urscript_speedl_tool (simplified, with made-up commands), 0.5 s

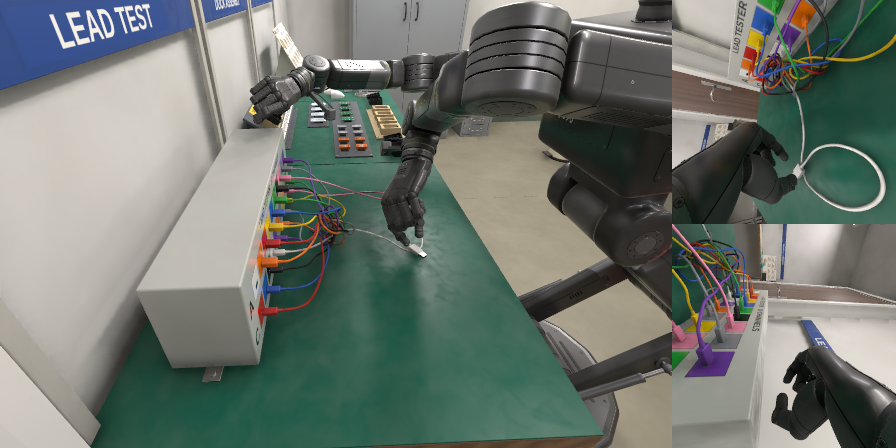R -190 247 766, -81 47 -34, 17 -38 -91, 6, tips 17 32 106, 18 62 108, 6 43 74, -10 40 66, -21 39 59. L 136 394 536, 31 86 -40, 77 3 64, 11, tips 15 -28 124, 15 -65 125, 6 -44 74, -10 -40 66, -22 -39 59. Base. Camera 431, -1 56 83, 100 2 0

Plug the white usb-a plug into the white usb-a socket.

right: speedl(in_tool([0.000, 0.000, 0.000, 0.00, 0.00, 0.00]), a=5)
right: rq_move(239)
right: set_thumb([0.000, 0.000, 0.000])
right: set_index([0.000, 0.000, 0.000])
right: set_middle([0.000, 0.000, 0.000])
right: set_ring([0.000, 0.000, 0.000])
right: set_little([0.000, 0.000, 0.000])
left: speedl(in_tool([0.006, 0.000, 0.007, 0.00, 0.00, 0.00]), a=5)
left: rq_move(222)
left: set_thumb([0.000, 0.000, 0.000])
left: set_index([0.000, 0.000, 0.000])
left: set_middle([0.000, 0.000, 0.000])
left: set_ring([0.000, 0.000, 0.000])
left: set_little([0.000, 0.000, 0.000])
set_base([0.000, 0.000, 0.000])
